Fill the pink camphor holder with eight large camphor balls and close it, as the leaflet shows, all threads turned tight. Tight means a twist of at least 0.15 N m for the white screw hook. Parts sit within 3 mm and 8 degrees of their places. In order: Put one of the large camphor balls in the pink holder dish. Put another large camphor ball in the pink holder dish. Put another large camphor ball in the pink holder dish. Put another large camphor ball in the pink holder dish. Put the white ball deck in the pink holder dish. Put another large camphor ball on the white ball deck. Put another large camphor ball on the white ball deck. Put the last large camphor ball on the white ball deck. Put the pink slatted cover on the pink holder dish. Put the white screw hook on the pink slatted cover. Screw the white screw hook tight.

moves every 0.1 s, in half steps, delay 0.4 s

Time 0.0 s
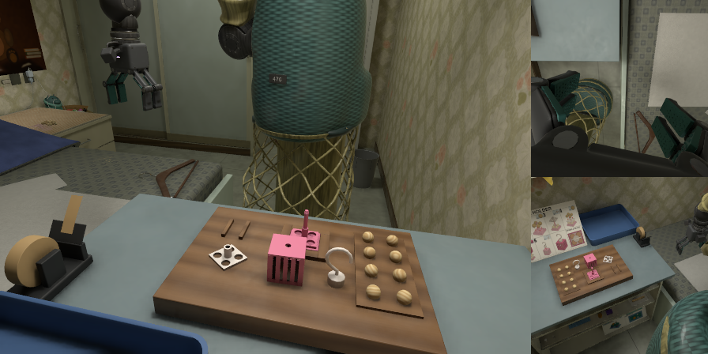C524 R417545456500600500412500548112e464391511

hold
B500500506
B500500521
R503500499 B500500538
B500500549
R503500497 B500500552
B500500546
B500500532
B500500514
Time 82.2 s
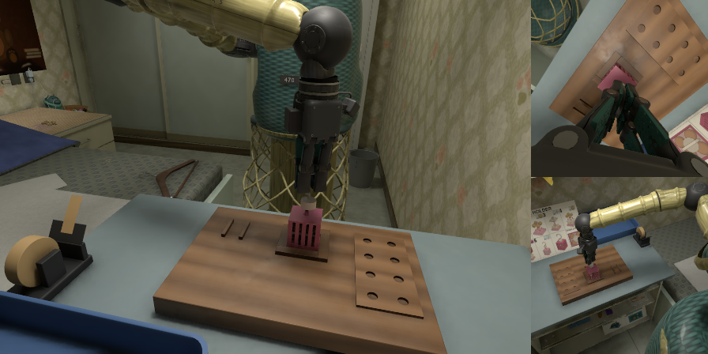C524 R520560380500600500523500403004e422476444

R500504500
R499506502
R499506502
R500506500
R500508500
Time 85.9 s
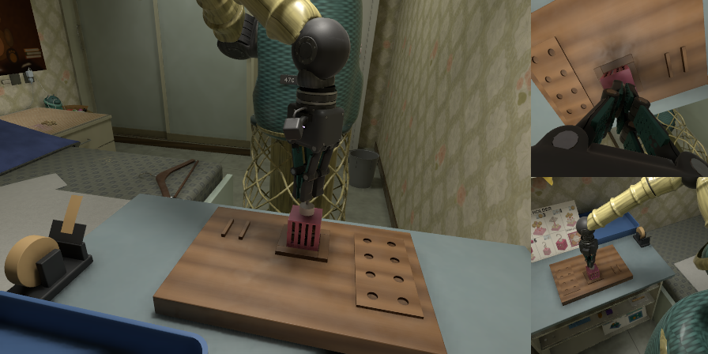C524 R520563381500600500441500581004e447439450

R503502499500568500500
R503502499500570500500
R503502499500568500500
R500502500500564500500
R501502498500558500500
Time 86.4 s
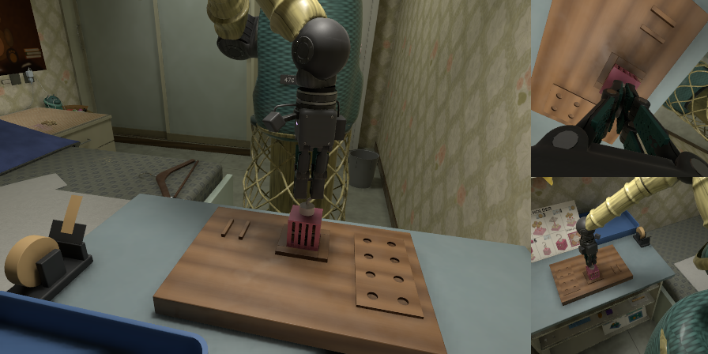C524 R520563381500600500511500599004e463429454

R501502498500540500500
hold
hold
R500500500500500500500
hold
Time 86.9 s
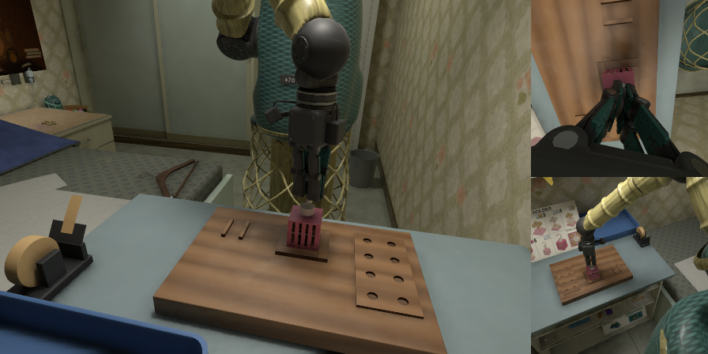C524 R520563381500600500562500579004e474424457

hold
hold
hold
R500502500500496500540
R500502500500492500540
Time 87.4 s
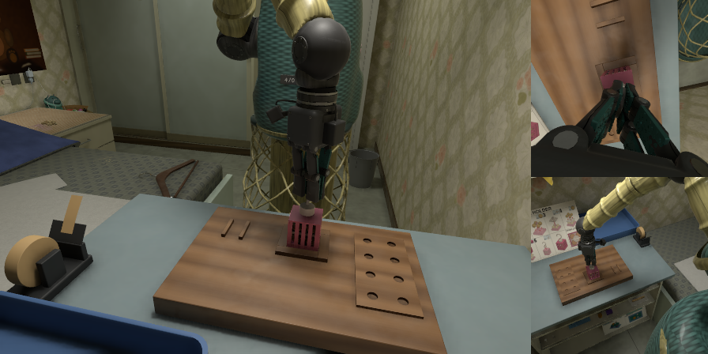C524 R520563381500600500568500574004e476424458

R502502501500482500540
R500500500500468500530
R500500500500436500500e453518488
R502500501500406500500
R498500499500396500500e428532483
R500500500500392500500
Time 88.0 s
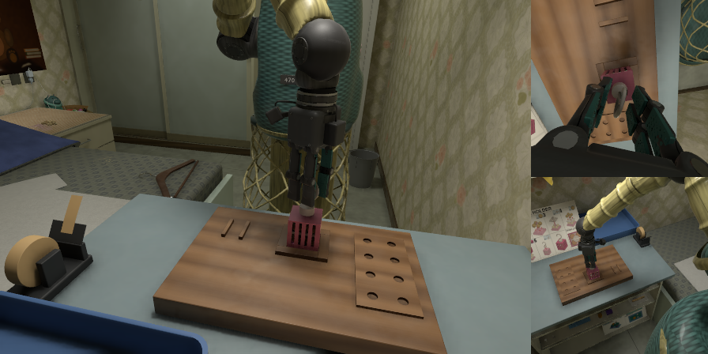C524 R520563381500600500562500579046e475424457

R500500500500392500500e430542482
R502500501500392500500
R500500500501394498500e441544486
R502500501500392500500e443546486
R500500500500392500500
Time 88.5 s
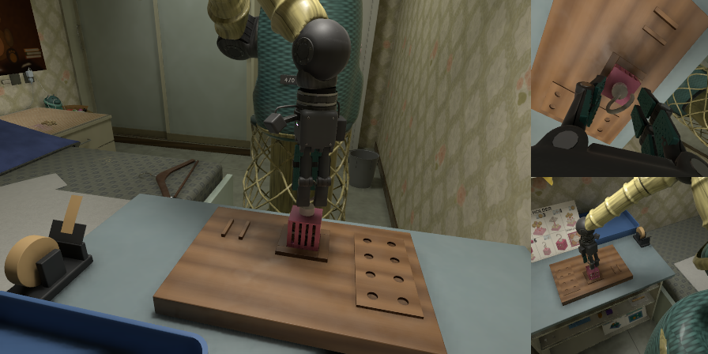C524 R520563381500600500483500599052e459431453

R500500500500394500500e455544489
R502500501500394500500
R500500500500394500500e462546489
R502500501500392500500
R500500500500394500500e469542491
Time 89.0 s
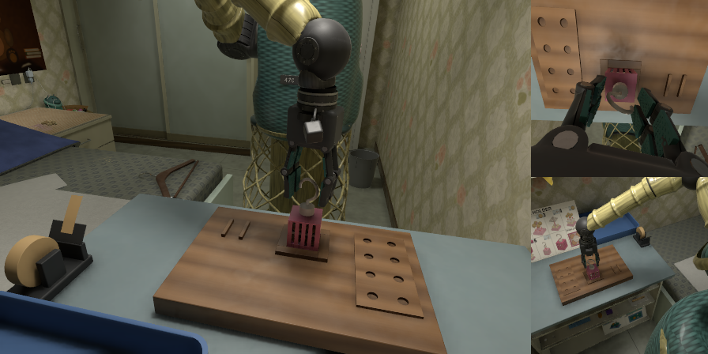C524 R520563381500600500403500526052e440446449

R502500501500394500500
R500500500500396500500e475538493
R500500500500398500500
R500500500500398500500e478534497
R500500500500400500500
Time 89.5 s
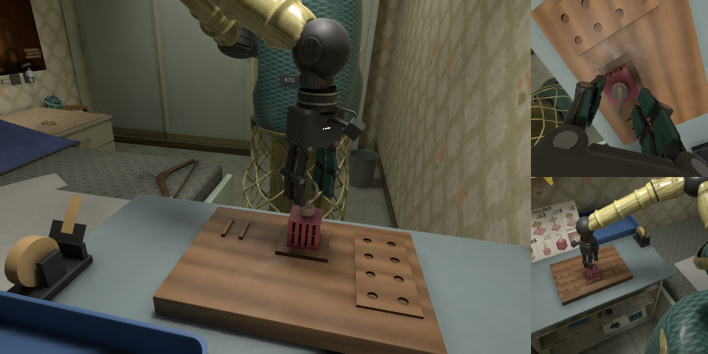C524 R520563381500600500421500438052e433455447

R500500500500398500500e482532496
R502500501500396500500
R500502500500398500500e486528497
R502500501500400500500e486530497
R499500502500398500500e486530497
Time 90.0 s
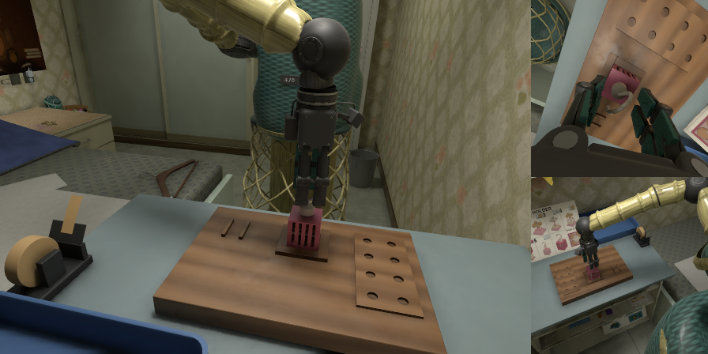C524 R520563381500600500508500400052e427465445

R500500500500398500500
R502500501500396500500e491528497
R502498501498398499500
R500502500500398500500e490524499
R500500500500406500500
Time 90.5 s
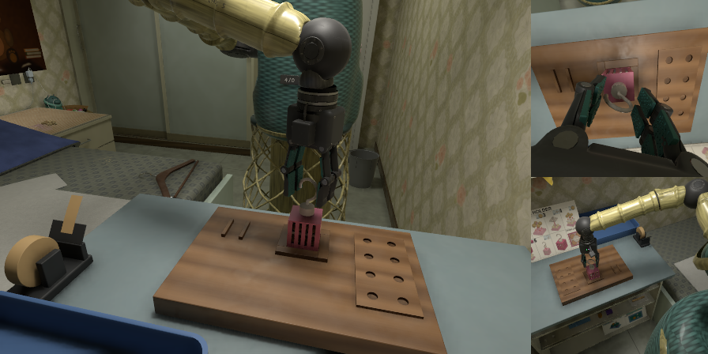C524 R520563381500600500587500451052e423473444

R500500500500426500500e494516500
R500500500500450500500
R500500500500478500500
hold
R502500501500500500500
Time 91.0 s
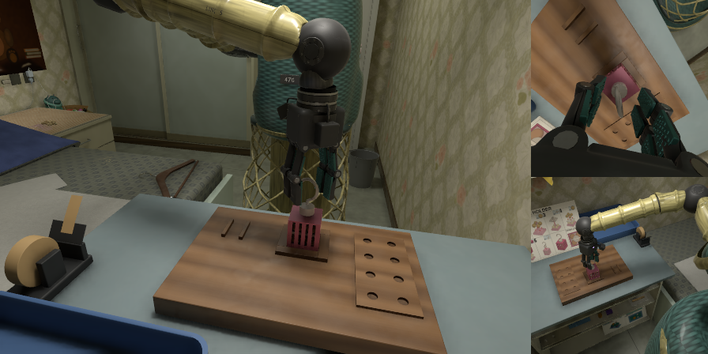C524 R520563381500600500590500544052e421479444

hold
hold
R500500500500502500460
R500500500500506500460
R500500500500514500460
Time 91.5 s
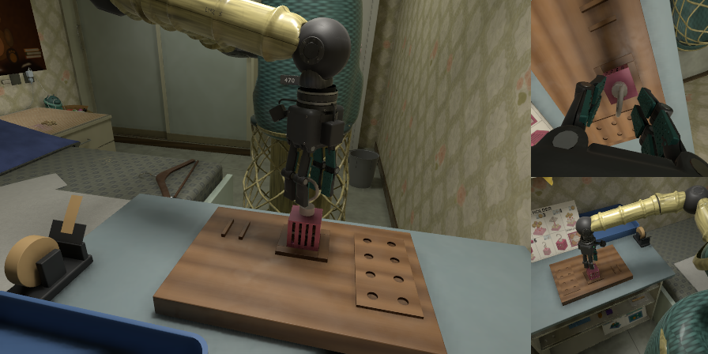C524 R520563381500600500577500563052e420480444

R500498500500528500477e500498500
R500498500500558500500
R499500502500586500500e506480502
R501498503500598500500e506482502
R502498501500600500500
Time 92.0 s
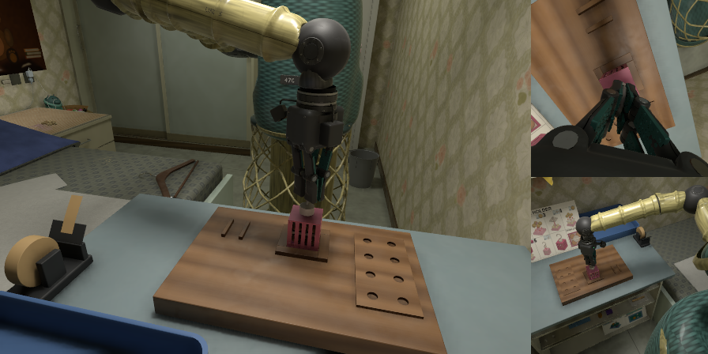C524 R520563381500600500583500556005e421480444

R500500500502600501500e510478501
R502500501502600501500e508482501
R502498501500600500500
R502498501500602500500e509474503
R502500501501602498500
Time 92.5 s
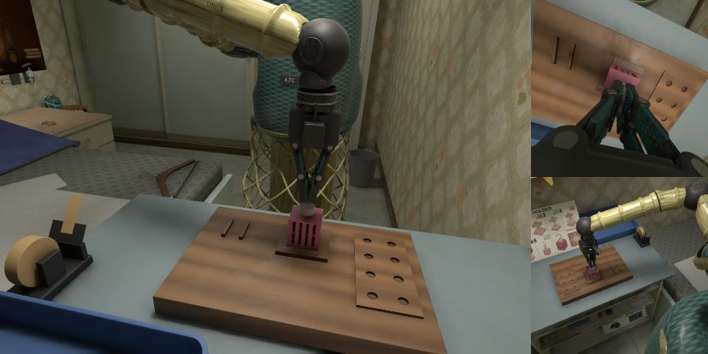C524 R520563381500600500597500476004e422475444

R502500501501602498500e511474504
R502500501501600498500e511476504
R502500501500602500500e513472505
R502500501500602500500
R503500499500600500500e517468506
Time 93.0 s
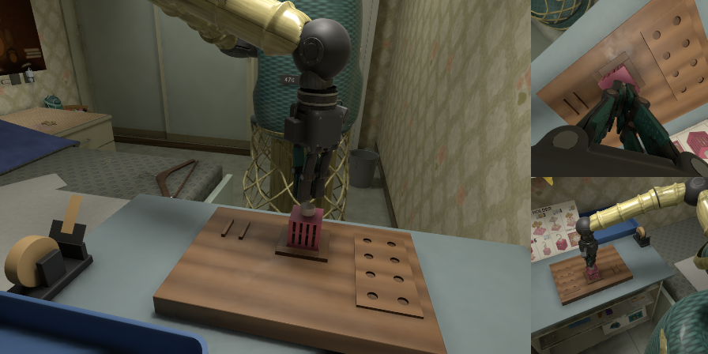C524 R520563381500600500535500406004e425468445

R503500499499600497500
R501500498499602497500e519468507
R503500499498602499500e521468505
R503500499498600499500
R501500498498600499500e529462508
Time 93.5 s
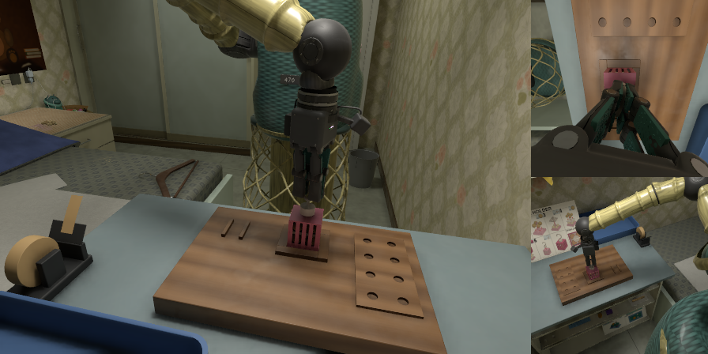C524 R520563381499600500435500424004e431457446

R501500498500600500500
R501500498500602500500e535460510
R500500500500602500500
R500500500499602502500e542458513
R500500500499600502500
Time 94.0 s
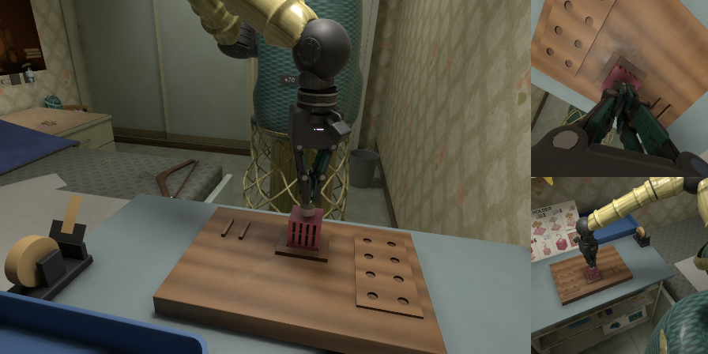C524 R520563381500600500400500501004e437450448

R500500500500600500500e550460513
R500500500500600500500e552462514
R500502500499602502500e559462514
R500502500499600502500
R500502500500602500500e567466515
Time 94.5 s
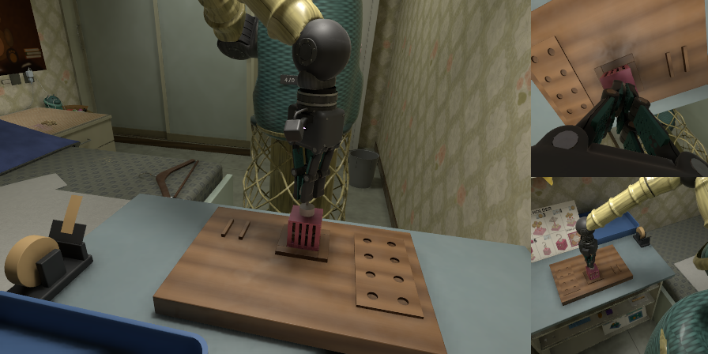C524 R520563381500600500444500583004e449439451

R499502502500598500500
R499502502501580503500e555478513
R500502500501558503500
R498500499500530500500
R497500501500510500500
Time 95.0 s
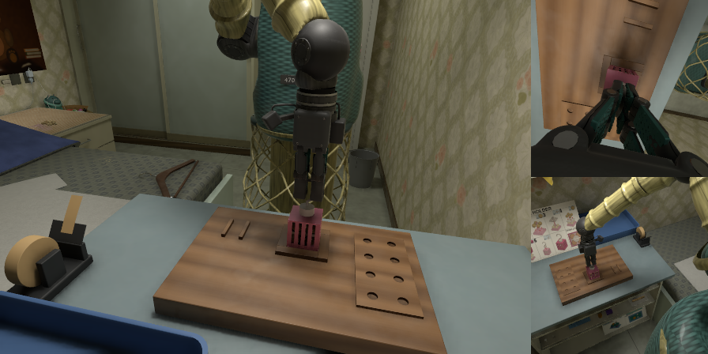C524 R520563381501600500537500593004e464428455

hold
hold
R500502500501496503540
R500502500499492502540
R500500500500482500540
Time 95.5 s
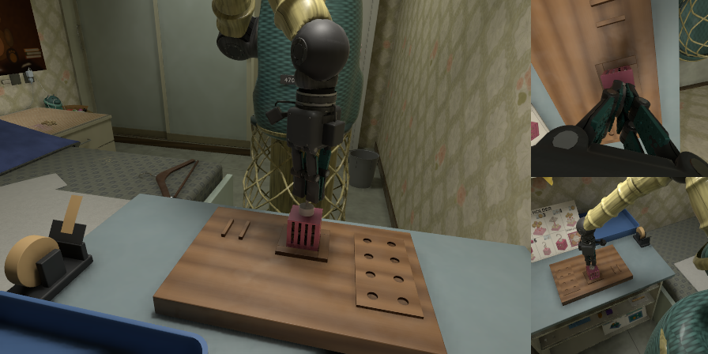C524 R520563381501600500568500574004e473425457

R502498501500468500533
R500498500500436500500e453520488
R500500500500406500500
R498502499500394500500e428536481
R500500500500392500500
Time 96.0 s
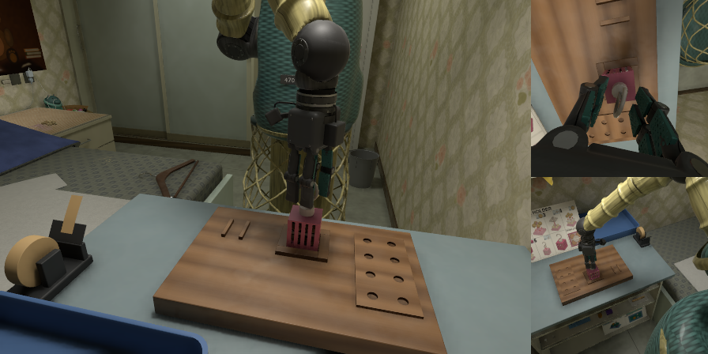C524 R520563381500600500559500580052e472425457

R502500501500392500500e434542483
R502500501500394500500
R500500500500394500500e441546486
R500500500500394500500
R500500500500392500500e451546487
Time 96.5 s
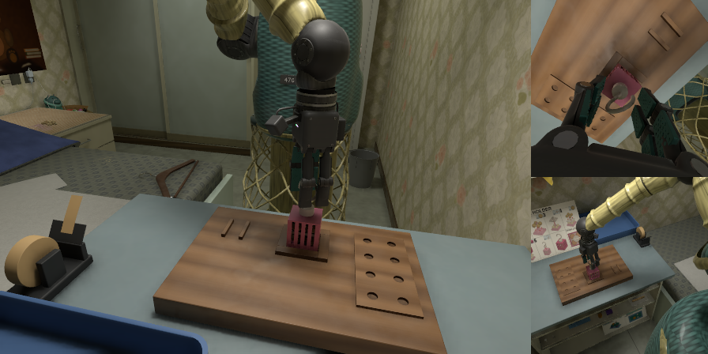C524 R520563381500600500473500596052e457433453

R500500500500394500500
R499500502500394500500e461542491
R501500503500392500500e461546491
R500500500500392500500
R501502498500394500500e473540493
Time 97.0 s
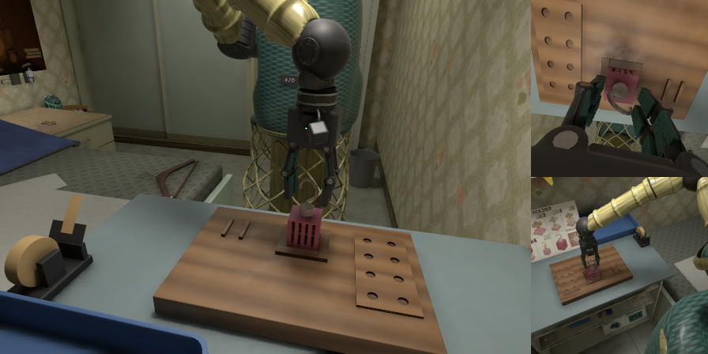C524 R520563381500600500404500526052e441445449

R502500501500396500500
R502500501500396500500e475538493
R500500500500398500500
R500500500500398500500e480534495
R502500501500398500500
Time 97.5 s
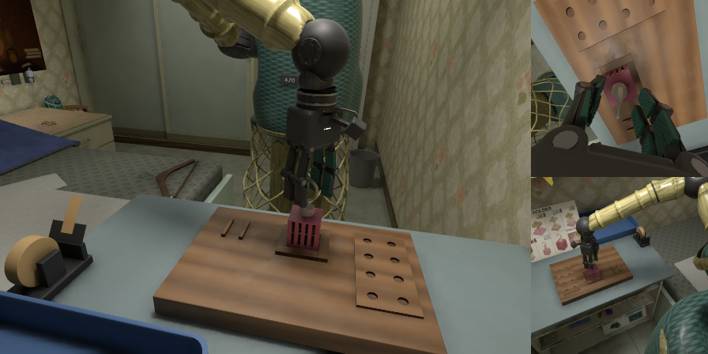C524 R520564381500600500428500431052e432456446

R499500502500398500500e484532497
R500500500498398499500
R500500500498398499500e484532497
R500500500500398500500
R500500500500396500500e491526497
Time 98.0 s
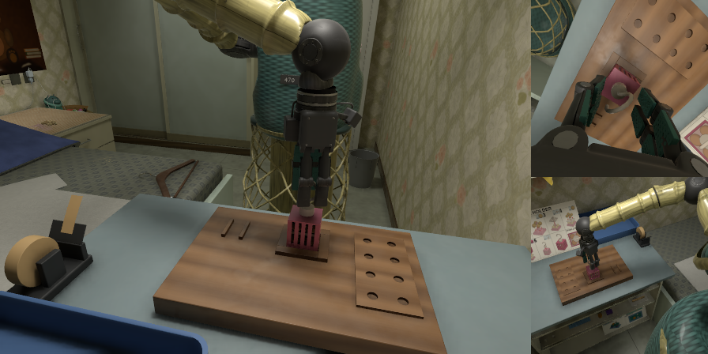C524 R520563381500600500517500402052e426466445

R500500500500398500500e491526497
R501500503500400500500e491528497
R502500501500398500500
R500502500500398500500e494520498
R500500500500408500500e492522499
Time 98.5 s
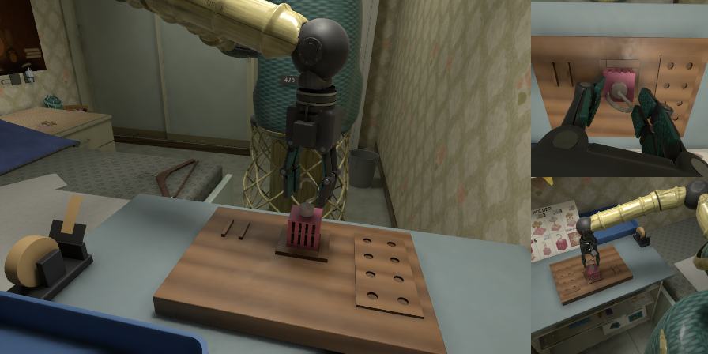C524 R520563381500600500592500461052e423473444

R500500500500426500500
R500498500498450499500
R500498500498476499500
R500500500500494500500
hold
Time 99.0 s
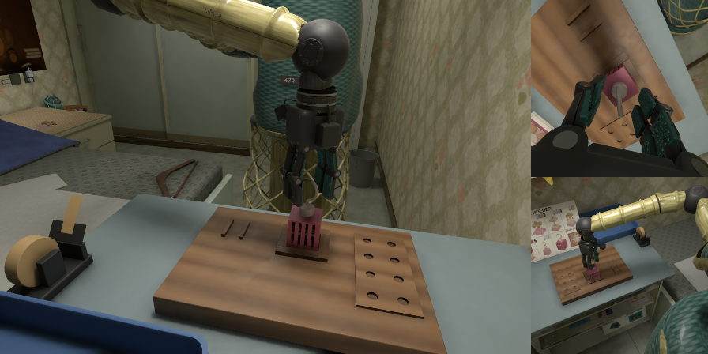C524 R520564381500600500587500550052e421480444

hold
R502500501500502500460e498506499
R499500502500506500460e498506499
R500500500500514500460
R500498500500528500471
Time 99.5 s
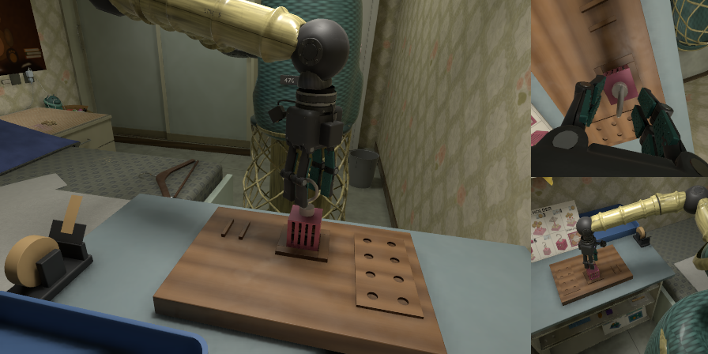C524 R520564381500600500577500563052e420480444

R500498500500558500500e504490499
R500500500500586500500
R500500500500598500500e508480501
R502500501502600501500e508482501
R502500501502602501500e508478503
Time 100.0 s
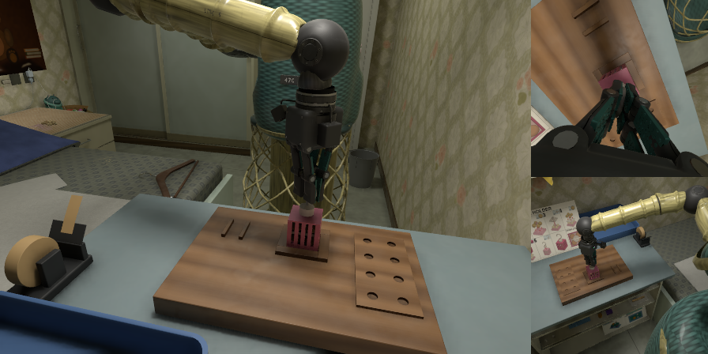C524 R520564381500600500588500548005e420480444

R502500501500602500500e510478501
R501500503500600500500
R500500500500602500500e509476503
R500500500500602500500
R500500500501602498500e509476503
